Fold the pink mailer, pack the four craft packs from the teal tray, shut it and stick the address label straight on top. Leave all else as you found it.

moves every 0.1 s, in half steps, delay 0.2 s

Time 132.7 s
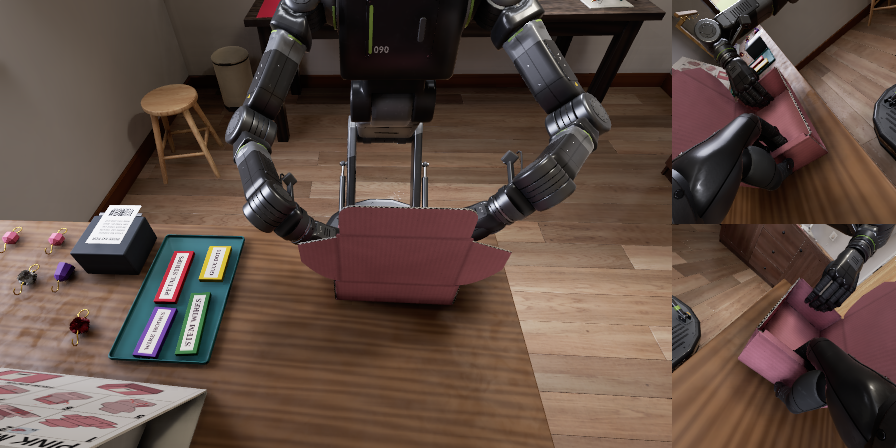C548 R497664371504600500600496499004t517541622i521561625m504561625r487560621l472559609e446626440 L555654373496600499600504499005t516460621i521441625m504439625r487438622l473432609e626619431

Rt500498500i500502500m500502500r500502500l500503500 Lt501501500i500498500m500497500r500497500l500497500
Rt500498500i500503500m500503500r500503500l500503500 Lt501500499i500498500m500497500r500497500l500496500
Rt499493500i500507500m500507500r500506500l500507500 Lt500504500i500494500m500494500r500494500l500494500
Rt499490501i499509500m500509500r500506500l500508500 Lt500508501i500494500m500494500r500496500l500497500
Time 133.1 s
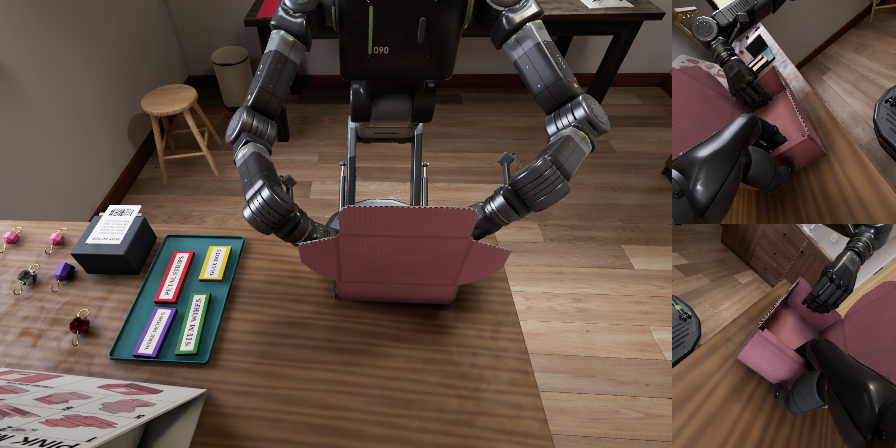C548 R497664371504600500600496500008t517538622i521561625m504562625r487562621l473562610e447626439 L554656374497600500600503500012t516464622i521438625m504437625r487436622l473429609e626620431

Rt499491502i499510501m500508501r500505500l500507500 Lt500510502i500494501m500494501l499500500
Rt499494502i499508501m500506501 Li500496501r500499500l500503500
R501498501i500506501 L501494501t499503501m500500501l500504500
R501492501t499498500 L501472499i500501500m500502500
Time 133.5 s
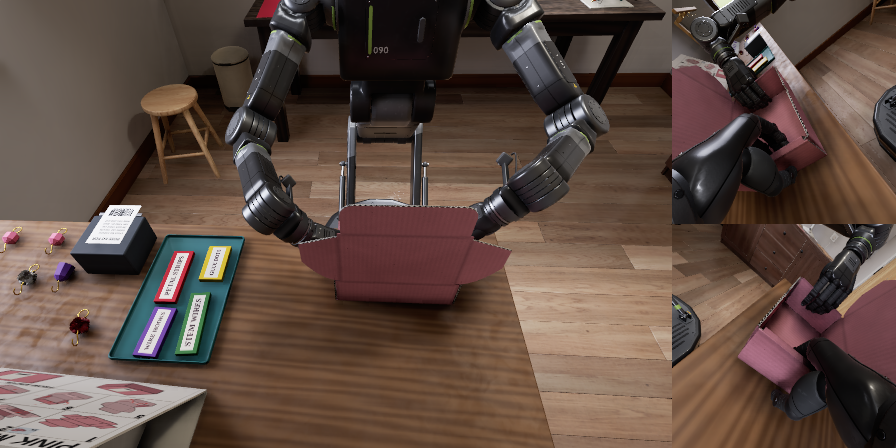C548 R497664371504600500600496500024t516529623i521567624m504569625r487568621l473569610e447626439 L554656374497600500600503499026t516471623i521431625m504430625r487432622l473425609e626620431

R501484501i501502501m500501500 L503446494500500503500i500502500
R500476500i500498500m500498500 L502430493500500506500
R501474501i500496500m500496500 L500432497500500506500
R500484503i500496500 L500458500
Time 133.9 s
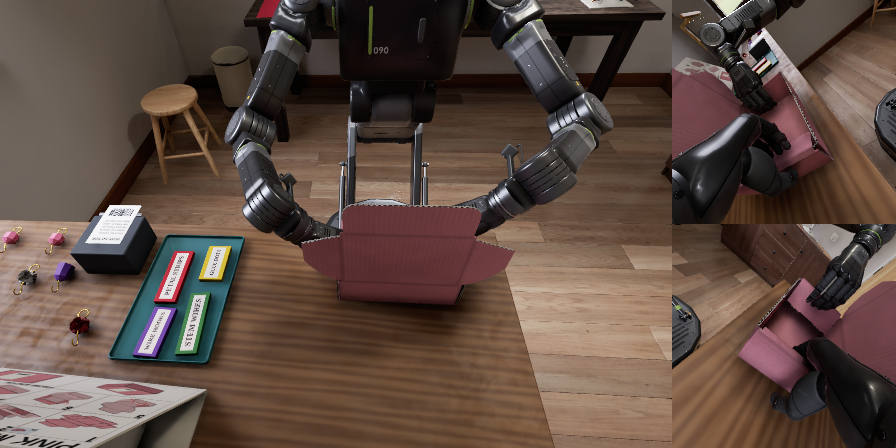C548 R497662371504600500600496500032t515526624i521573626m504572625r487569621l473571610e446625439 L554649373495600500600505500030t515475624i521431626m504431626r487431622l473429609e626618430

L500484500
hold
hold
hold
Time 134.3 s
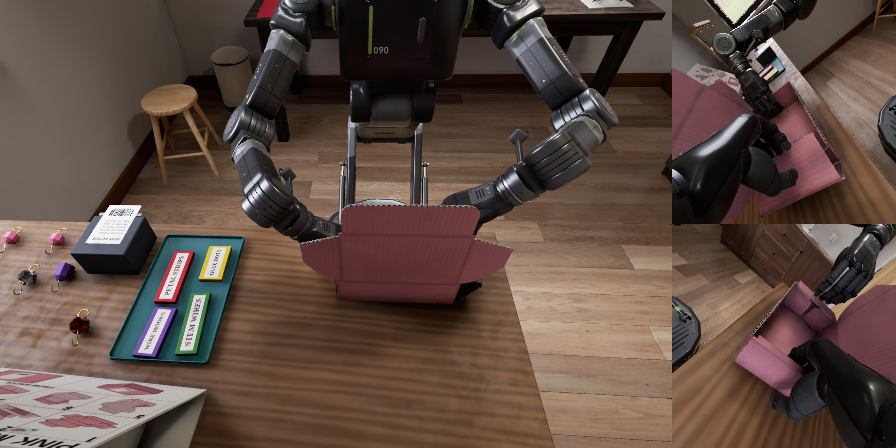C548 R497660371504600500600496499028t515526624i521569626m504569625r487569621l473571610e446625439 L554642373493600500600507500029t515475624i521431626m504431625r487431622l473429609e627615428

hold
L500498503
L500496506
L500496506
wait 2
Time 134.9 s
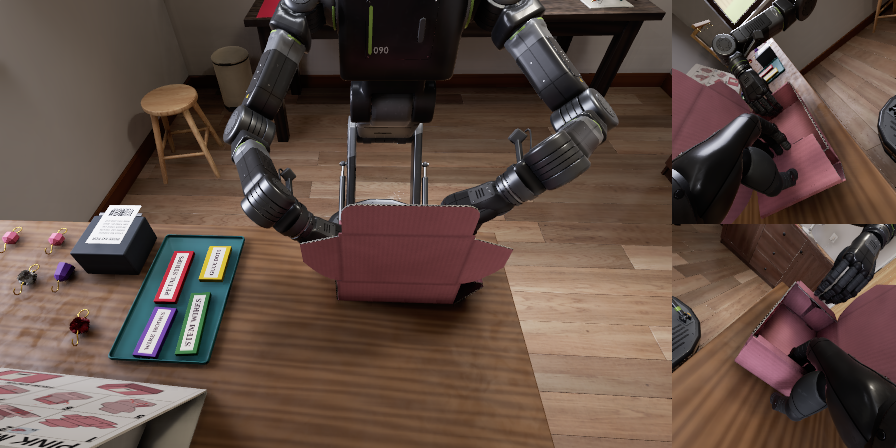C548 R497660371504600500600496499028t515526624i521569626m504569625r487569621l473571610e446625439 L554642373493600500600507499029t515475624i521431626m504431625r487431622l473429609e627615428

R501498501t500502501i500497500m500497500r500497500l500497500 L506496500501500507500t500503500i500498500m500498500r500498500l500497500
R503498503500502500500t500503500i500497500m500499500r500494500l500494500 L513496496501502516500r500497500
Rt500501500i500497500m500498500r500498500l500498500 L520496495501502518500t500505500i500496500m500496500r500495500l500495500
R503496503500502500500t500505500i500494500m500495500r500495500l500495500 L523496495500502517500t500502500i500498500m500498500r500498500l500498500
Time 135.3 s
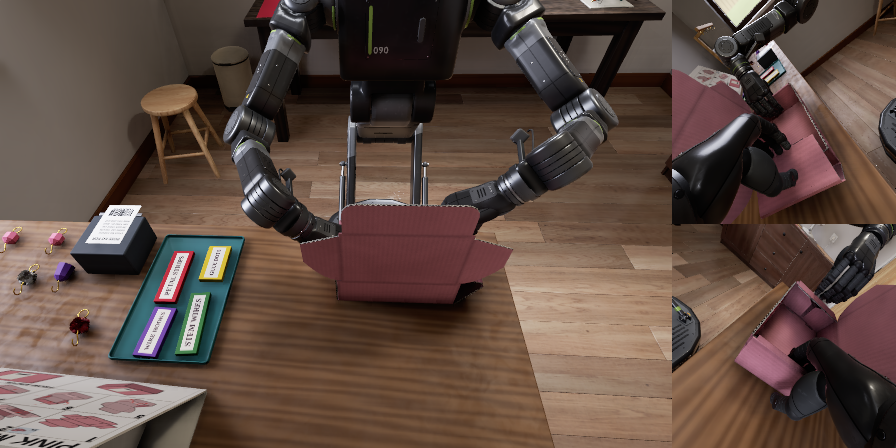C548 R497660371504600500600496499026t515526625i521567626m504567625r487567621l473569610e446625439 L555641373490599500599510499031t515476624i521430626m504430625r487430622l473428609e627615429

R504496501500502500500i500494500r500496500 L521494496500502517500t500505500i500495500m500495500r500495500l500495500
R503498503500502500500t500504500i500493500m500495500r500495500l500494500 L521496496501502518500t500502500i500498500m500498500r500499500l500498500
R503500503500502500500t500505500m500495500r500495500l500496500 L523500495500504523500t500504500i500496500m500496500r500496500l500496500
R501498501500502500500t500505500m500495500r500495500l500494500 L524504493501504527500
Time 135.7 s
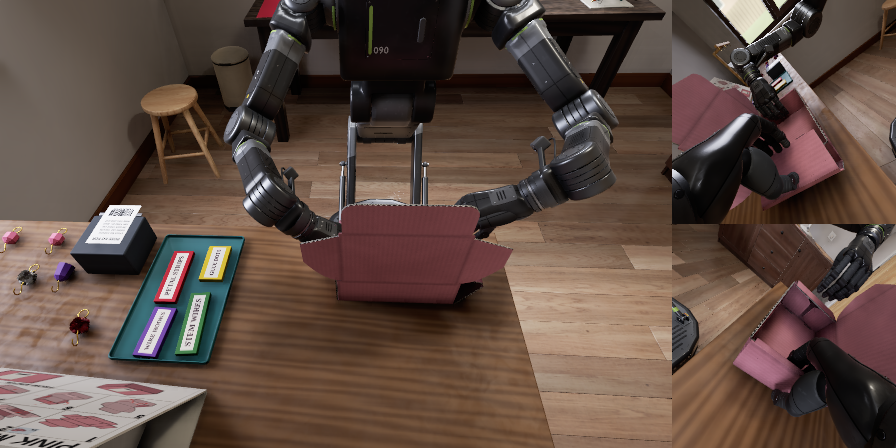C548 R498660371504600500600496498017t515530625i521562626m504563625r487562622l473564610e446625439 L558641372479598501598521498038t515480624i521427626m504427625r487426622l473424609e629617432

R501498501500502500500t500505500i500499499m500494500r500495500l500494500 L520510498501502533500
R503498503500502500500t500501500m500494500r500495500l500494500 L514514500502500537500
R501502504t500504499i500497499m500499499r501499500 L511520503502500537500
R500508503t501512496i500494498m500499498r501498499l500498499 L510520502501500538500
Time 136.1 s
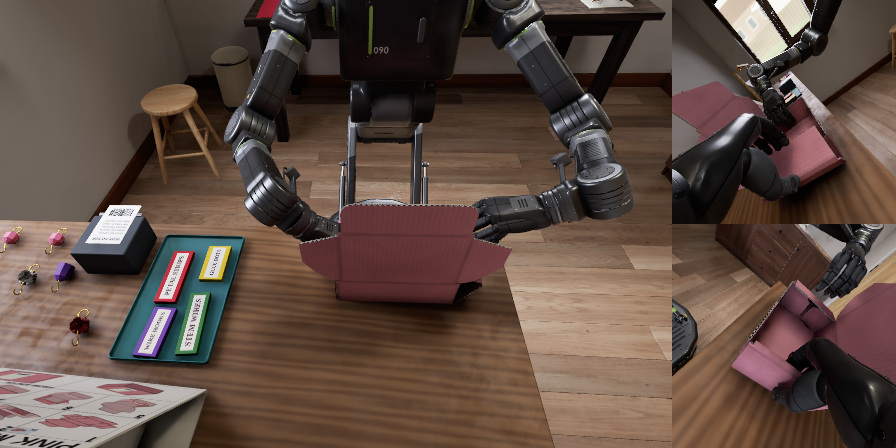C548 R498660371504600500600496496008t515534625i521558625m504557626r487556622l473556610e446625439 L562642370457590502590543496046t514483624i521423626m504423625r487422622l473420609e630621435

R499510501t502520493i499491497m501498498r501497499l500498499 L508522500502500540500
R499512501t502522492i499490497m501496499r500497499 L506520500502500537500
Rm500496499l501499500 L489516503501500521500e482514501
Rl501498500 L472510502501500504500t501499500i500501500m500501500r500501500l500501500
